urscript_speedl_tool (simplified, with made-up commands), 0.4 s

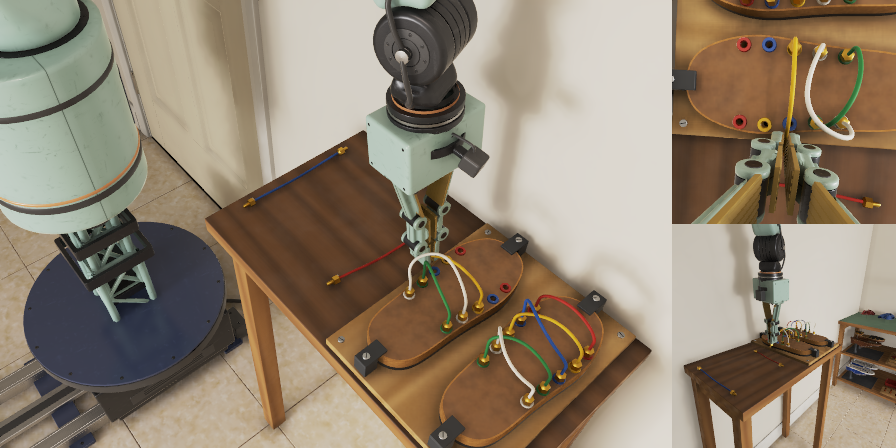R 128 695 561, 10 99 -5, -81 6 -58, 3. Base. Camera 760, 0 75 66, 100 0 0

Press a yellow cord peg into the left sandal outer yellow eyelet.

speedl(in_tool([0.004, -0.010, -0.051, 0.15, 0.52, -0.06]), a=5)
rq_move(255)
set_base([0.000, 0.000, 0.000])
